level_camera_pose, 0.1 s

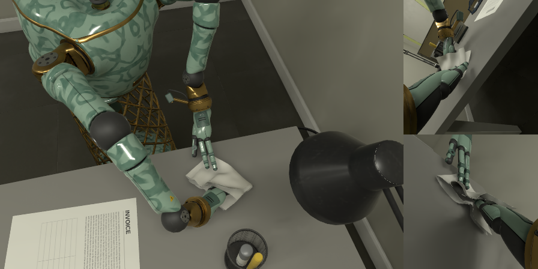R 45 779 288, 19 98 3, 72 -16 68, 25, tips 47 87 63, 23 120 82, 3 129 85. L 14 774 469, 16 99 -7, -19 10 98, 28, tips 47 -87 62, 22 -123 79, 3 -132 82. Camera 1505, 0 84 55, 100 0 0
R511695322519598503572484568025t500500500i500500500m500500500 L503694367516599493481510598028t500500500i500500500m500500500

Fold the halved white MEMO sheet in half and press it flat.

R511695322518598502572486568021m500494507 L504695367515599496481507598027i503500497m502501500
